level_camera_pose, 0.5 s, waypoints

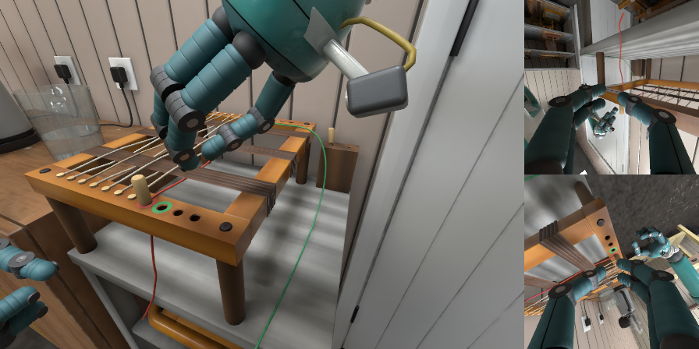R -52 73 177, -64 76 10, -55 -36 -75, 14, tips 0 -16 146, 12 15 146, -12 15 147. L -212 189 121, 93 18 32, -31 -7 95, 15, tips 0 17 145, 12 -16 146, -12 -16 146. Base. Head 12 30. Camera 279, 0 50 87, 100 0 0
R487518294436576510445464425014t500500500i500500500m500500500 L447547280593518532469493595015t500500500i500500500m500500500 B500500500 E500500

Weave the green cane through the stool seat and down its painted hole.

R502516294444580522417444492014i500499500 L454532281593529520491464593015
